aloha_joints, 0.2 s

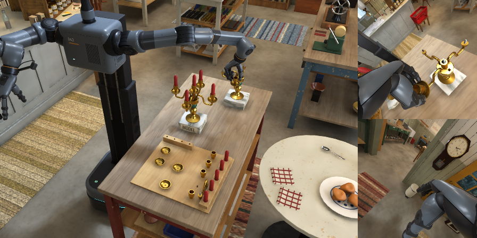R joints 79 44 -46 90 -123 92 -128, 606 -26 424, 0 0 -100, 100 0 0, 96, tips 17 -13 122, 29 106 123, 6 107 125, -18 107 121. L joints -35 108 -114 66 39 76 -64, -225 714 241, 2 29 -96, 26 92 28, 35, tips 16 -21 123, 26 -73 124, 6 -73 124, -13 -41 65. Torso joints 793. Base. Camera 1337 959 1205, -73 -27 -63, -35 94 0
[-0.617, 1.879, -1.990, 1.157, 0.682, 1.329, -1.118, 0.37, 0.016, -0.021, 0.123, 0.026, -0.073, 0.124, 0.006, -0.073, 0.124, -0.013, -0.041, 0.065, 1.371, 0.775, -0.808, 1.564, -2.154, 1.604, -2.228, 1.00, 0.017, -0.013, 0.122, 0.029, 0.106, 0.123, 0.006, 0.107, 0.125, -0.018, 0.107, 0.121, 0.793, 0.000, 0.000, 0.000]

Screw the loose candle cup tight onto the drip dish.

[-0.665, 1.779, -2.010, 1.034, 0.853, 1.523, -0.695, 0.37, 0.017, -0.021, 0.123, 0.026, -0.073, 0.124, 0.006, -0.072, 0.124, -0.013, -0.040, 0.067, 1.371, 0.776, -0.808, 1.565, -2.154, 1.605, -2.227, 1.00, 0.017, -0.013, 0.122, 0.029, 0.106, 0.124, 0.006, 0.107, 0.125, -0.018, 0.107, 0.121, 0.793, 0.000, 0.000, 0.000]
